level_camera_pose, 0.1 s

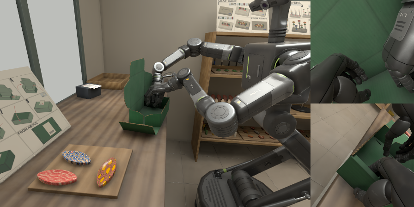R 32 367 942, 0 100 0, -4 0 -100, 4, tips 19 39 123, 21 59 125, 4 57 124, -13 53 122, -27 57 109. L -7 315 839, -33 94 3, 94 33 -10, 17, tips 15 -31 124, 21 -63 125, 4 -63 126, -13 -64 122, -27 -66 110. Base. Camera 1167, 1 35 94, 100 -4 0
R508592486500600500496500400004t500500500i500500500m500500500r500500500l500500500 L498579460467594503594533490017t500500500i500500500m500500500r500500500l500500500 B500500500

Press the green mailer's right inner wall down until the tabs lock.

R509594486500600500496500400000t500512496i500490497m500498499r500499500 L494580460467594503594533490018t500501500i500501500
